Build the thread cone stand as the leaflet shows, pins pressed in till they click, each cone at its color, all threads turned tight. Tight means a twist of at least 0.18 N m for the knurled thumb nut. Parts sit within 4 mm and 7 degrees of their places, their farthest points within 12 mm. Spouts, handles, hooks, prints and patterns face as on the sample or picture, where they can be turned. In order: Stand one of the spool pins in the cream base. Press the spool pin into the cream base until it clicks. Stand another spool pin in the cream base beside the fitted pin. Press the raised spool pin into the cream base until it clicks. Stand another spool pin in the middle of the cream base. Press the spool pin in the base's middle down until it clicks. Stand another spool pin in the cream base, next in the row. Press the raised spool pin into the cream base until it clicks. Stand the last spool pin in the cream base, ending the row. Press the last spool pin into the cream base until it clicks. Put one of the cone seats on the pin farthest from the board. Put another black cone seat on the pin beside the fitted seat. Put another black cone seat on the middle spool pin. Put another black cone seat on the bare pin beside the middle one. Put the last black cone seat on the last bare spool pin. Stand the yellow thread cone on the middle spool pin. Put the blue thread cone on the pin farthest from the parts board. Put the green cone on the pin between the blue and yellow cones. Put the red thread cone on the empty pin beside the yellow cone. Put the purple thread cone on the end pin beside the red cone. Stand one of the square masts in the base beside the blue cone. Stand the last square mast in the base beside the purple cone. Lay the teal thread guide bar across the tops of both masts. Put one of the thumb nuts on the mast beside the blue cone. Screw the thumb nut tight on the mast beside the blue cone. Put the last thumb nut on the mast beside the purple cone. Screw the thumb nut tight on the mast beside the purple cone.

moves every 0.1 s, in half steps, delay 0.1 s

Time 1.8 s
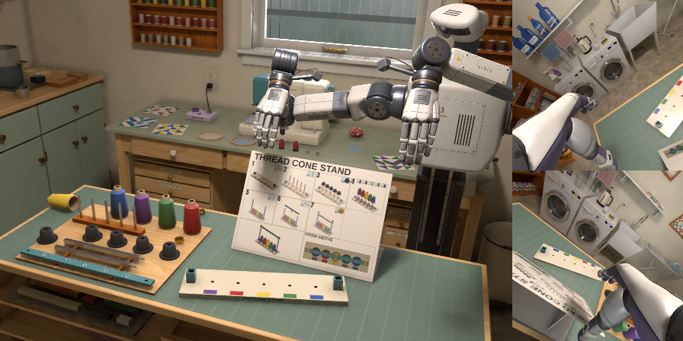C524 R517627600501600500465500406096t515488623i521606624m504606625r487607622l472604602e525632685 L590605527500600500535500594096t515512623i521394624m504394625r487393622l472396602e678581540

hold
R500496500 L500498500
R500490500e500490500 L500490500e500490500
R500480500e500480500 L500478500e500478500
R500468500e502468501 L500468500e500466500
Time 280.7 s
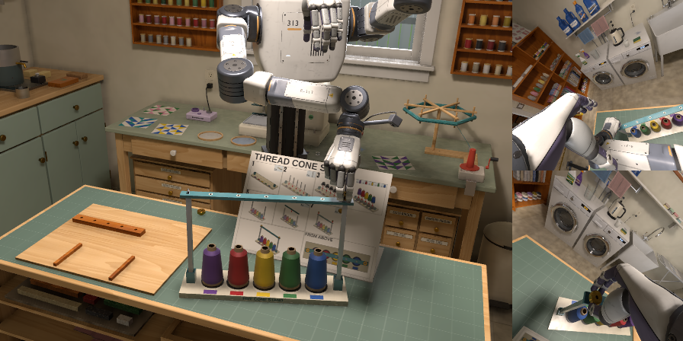C524 R558636530501600500458500409019t514530624i524563625m506564625r490541557l479540552e492583588 L535550554500600500484500599096t515512623i521394624m504394625r487393622l472396602e605526609

R501500503501584503500e605466518
R502500501501562503500t503515496i498493498m500492497r499501499
R500500500500536500500t501507498i499497499m500496499
R500500500500512500500t500499500i500501500m500501500r500499500
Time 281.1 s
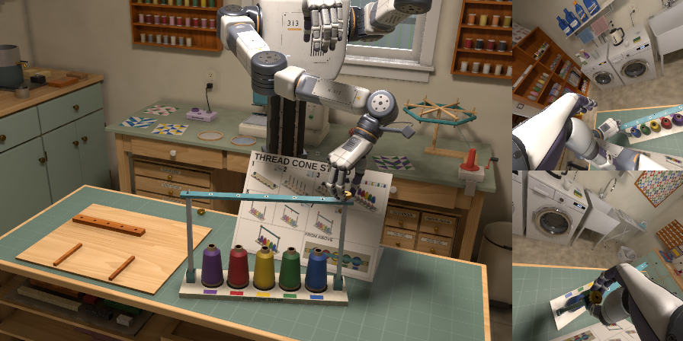C524 R558636530500600500414500449019t514530624i524563625m506564625r490542556l478541551e513578592 L535551554500600500484500599096t515512623i521394624m504394625r487393622l472396602e605526609

Rt500497500i501502500m500503500r501499501
Rt500496500i500504500m500505500
Rt500496500i500505500m500505500r500500503l500499501
R500500500t501497500r500499503l501498505
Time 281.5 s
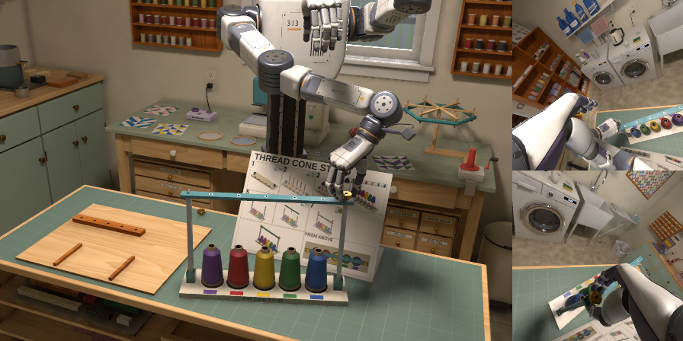C524 R558636530500600500411500454025t514526624i524566625m506567626r491542556l478541551e515578593 L534550554500600500484500599096t515512623i521394624m504394625r487393622l472396602e605526609

R500500500500498500500t501499500r499499507l500499504
R500500500500482500500l500499503e472496489
R499500502500458500500r500500504l500500502
R497500501501434498500r500500502
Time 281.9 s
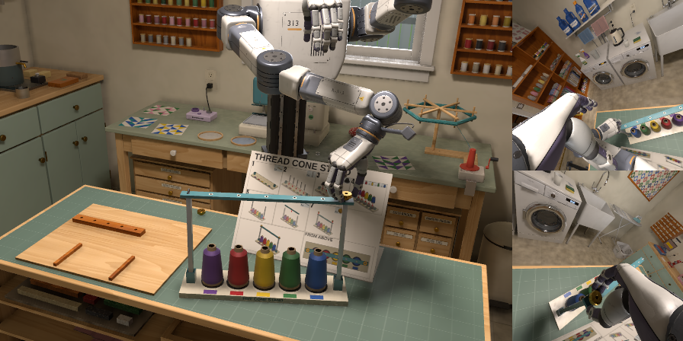C524 R558636530500600500414500449031t515524624i524570625m506570626r490541563l478540555e513577592 L535550554500600500484500599096t515512623i521394624m504394625r487393622l472396602e605526609

R496500500501414498500r500500502l501500502
R496500500500404500500e393490478
R499500502500402500500l500500502
R501498503500404500500l500500502
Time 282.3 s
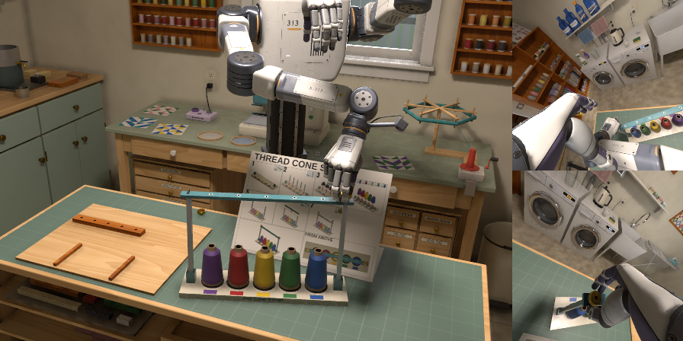C524 R557637530500600500457500410031t515524624i524570625m506570626r490541566l479539558e492577586 L534550554500600500484500599096t515512623i521394624m504394625r487393622l472396602e605526609

R499500502501404498500e414486497
R498500499501402498500
R498498499501404498500
R499498497499410497500e457486503
